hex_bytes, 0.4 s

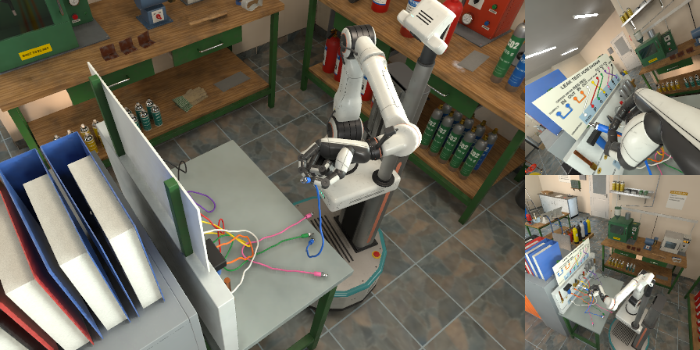R 140 896 722, -61 34 -72, -76 0 65, 0, tips 25 59 156, 26 79 157, 9 64 89, -14 62 79, -31 59 72. Base. Camera 1409, 1 77 64, 100 -1 0

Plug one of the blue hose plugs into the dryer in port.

5FA86EA7D7B872282FFFF8078207F08107E77F1800800800800800800800800800800800800
